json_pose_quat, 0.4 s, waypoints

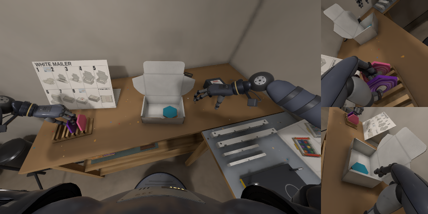R 489 -234 157, 7 19 -98, 35 92 21, 96, tips 15 -12 123, 24 106 124, 6 107 125, -10 41 66, -22 39 60. L 406 489 86, 4 -13 -99, -30 95 -14, 23, tips 15 -28 124, 24 -66 126, 6 -66 125, -10 -40 66, -22 -39 60. Base. Head 1 52. Camera 125 1 585, 62 1 -79, 1 -100 0
{"right": {"position": [0.489, -0.234, 0.157], "rotation": [0.019, 0.179, 0.978, 0.101], "gripper": 0.096, "thumb": [0.015, -0.012, 0.123], "index": [0.024, 0.106, 0.124], "middle": [0.006, 0.107, 0.125], "ring": [-0.010, 0.041, 0.066], "little": [-0.022, 0.039, 0.060]}, "left": {"position": [0.406, 0.489, 0.086], "rotation": [0.011, -0.150, 0.986, -0.068], "gripper": 0.023, "thumb": [0.015, -0.028, 0.124], "index": [0.024, -0.066, 0.126], "middle": [0.006, -0.066, 0.125], "ring": [-0.010, -0.040, 0.066], "little": [-0.022, -0.039, 0.060]}, "base": [0.000, 0.000, 0.000], "head": [0.010, 0.906]}

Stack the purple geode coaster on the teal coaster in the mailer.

{"right": {"index": [0.024, 0.106, 0.125], "middle": [0.006, 0.106, 0.126], "little": [-0.021, 0.039, 0.061]}, "left": {"position": [0.406, 0.488, 0.088], "gripper": 0.017, "thumb": [0.015, -0.032, 0.125], "index": [0.024, -0.060, 0.126], "middle": [0.006, -0.061, 0.125], "little": [-0.021, -0.039, 0.060]}}
